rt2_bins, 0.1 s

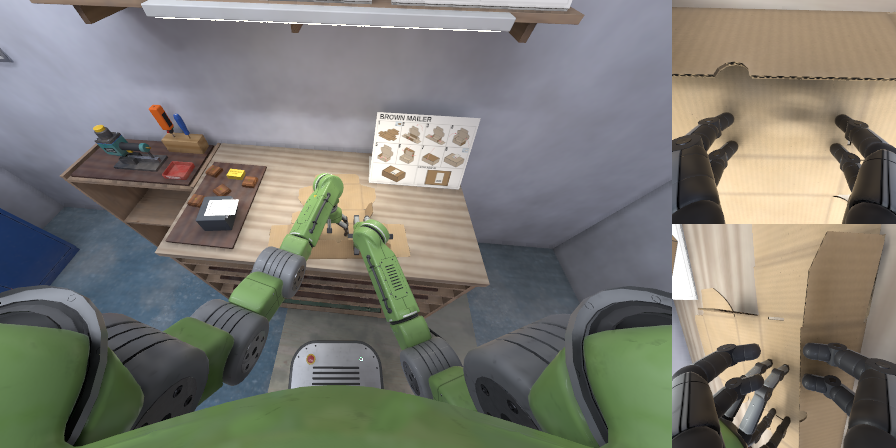R 509 -84 59, 54 0 -84, -84 0 -54, 41, tips 19 -30 130, 18 27 129, -18 27 129, -18 -30 130. L 557 31 15, 1 0 -100, -1 100 0, 112, tips 19 64 146, 18 -64 146, -18 -63 146, -18 64 145. Base. Head 0 57. Camera 72 11 777, 56 0 -83, 0 -100 1

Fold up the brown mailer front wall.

0 130 127 125 128 137 127 170 128 128 128 128 129 128 128 128 129 128 128 128 128 128 128 128 128 128 37 128 128 128 128 128 128 128 128 128 128 128 128 128 128 128 128 128
